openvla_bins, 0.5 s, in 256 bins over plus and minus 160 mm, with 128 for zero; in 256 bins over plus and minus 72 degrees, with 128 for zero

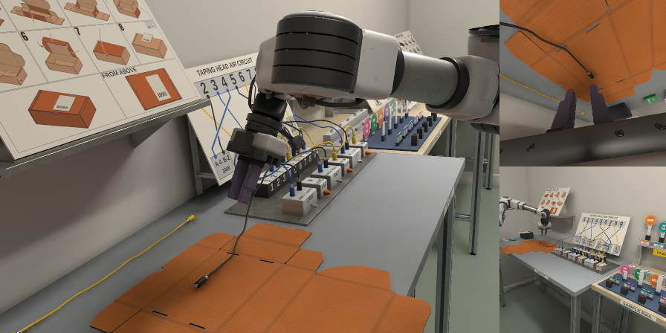R -19 54 891, -32 95 -2, 62 19 -76, 22. Base. Camera 458, -9 -95 -30

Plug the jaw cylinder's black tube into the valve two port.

85 185 91 127 114 122 51 128 128 128
